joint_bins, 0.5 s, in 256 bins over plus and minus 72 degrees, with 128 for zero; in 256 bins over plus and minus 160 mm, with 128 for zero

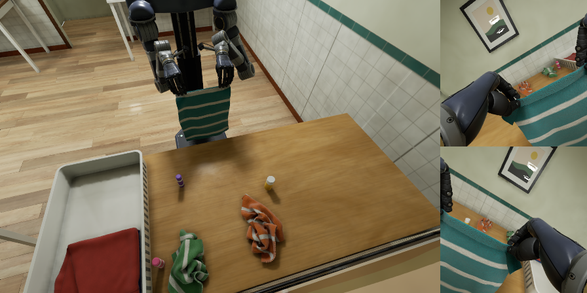R joints -19 12 -3 139 -12 -83 16, 442 -94 1151, 51 18 -84, 86 1 52, 0, tips 16 39 125, 21 53 126, 4 51 125, -12 46 122, -27 49 109. L joints 38 32 -69 138 -5 -89 44, 442 88 1152, 50 -17 -85, -86 0 -51, 0, tips 16 -37 124, 22 -53 126, 5 -50 125, -12 -47 122, -28 -49 109. Torso joints 670. Base. Camera 1216 -117 1733, -58 15 -80, 26 97 -1

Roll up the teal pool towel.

128 106 128 123 126 155 133 0 128 128 128 128 128 128 128 128 128 128 128 128 128 128 128 168 100 90 123 113 156 116 0 128 128 128 128 128 128 128 128 128 128 128 128 128 128 128 128 128 128 128
